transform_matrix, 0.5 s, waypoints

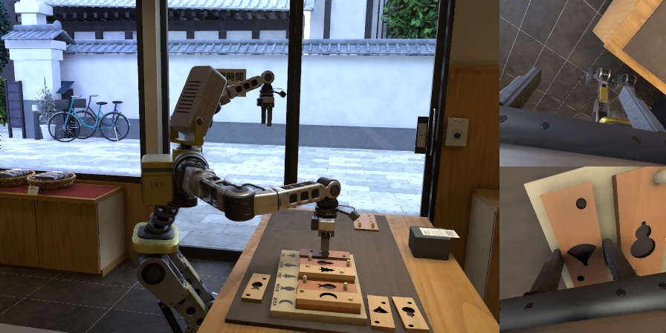R 440 -428 888, 0 0 -100, -32 -95 0, 56. L 432 376 1220, 0 0 -100, 0 -100 0, 110. Base. Camera -35 -1646 1403, 19 96 -19, 98 -19 2
right matrix: 0.947 -0.321 -0.001 0.440 -0.321 -0.947 -0.004 -0.428 0.000 0.004 -1.000 0.888; gripper: 0.056
left matrix: 1.000 0.001 0.001 0.432 0.001 -1.000 0.000 0.376 0.001 0.000 -1.000 1.220; gripper: 0.110
base: 0.000 0.000 0.000

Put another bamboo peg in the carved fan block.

right matrix: 0.950 -0.313 0.013 0.445 -0.313 -0.950 -0.009 -0.422 0.015 0.004 -1.000 0.913; gripper: 0.060
